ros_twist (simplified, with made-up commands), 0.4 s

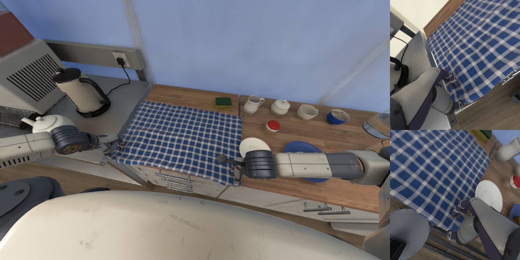R 288 -127 25, -40 2 -91, 91 -5 -40, 38, tips 15 20 124, 23 73 125, 6 73 125, -10 40 66, -21 39 60. L 311 421 24, -22 1 -98, -97 6 22, 37, tips 15 -21 124, 24 -73 125, 7 -73 125, -10 -40 66, -22 -39 59. Base. Camera 120 13 590, 56 10 -83, 17 -98 0

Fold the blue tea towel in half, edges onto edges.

right_twist: {linear: {x: -0.002, y: 0.000, z: 0.036}, angular: {x: 0.00, y: 0.00, z: 0.00}}
right_gripper: {position: 0.037}
right_thumb: {thumb_x: 0.000, thumb_y: 0.000, thumb_z: 0.000}
right_index: {index_x: 0.000, index_y: 0.000, index_z: 0.000}
right_middle: {middle_x: 0.000, middle_y: 0.000, middle_z: 0.000}
right_ring: {ring_x: 0.000, ring_y: 0.000, ring_z: 0.000}
right_little: {little_x: 0.000, little_y: 0.000, little_z: 0.000}
left_twist: {linear: {x: -0.002, y: 0.000, z: 0.036}, angular: {x: 0.00, y: 0.00, z: 0.00}}
left_gripper: {position: 0.037}
left_thumb: {thumb_x: 0.000, thumb_y: 0.000, thumb_z: 0.000}
left_index: {index_x: 0.000, index_y: 0.000, index_z: 0.000}
left_middle: {middle_x: 0.000, middle_y: 0.000, middle_z: 0.000}
left_ring: {ring_x: 0.000, ring_y: 0.000, ring_z: 0.000}
left_little: {little_x: 0.000, little_y: 0.000, little_z: 0.000}
cmd_vel: {linear: {x: 0.000, y: 0.000}, angular: {z: 0.000}}
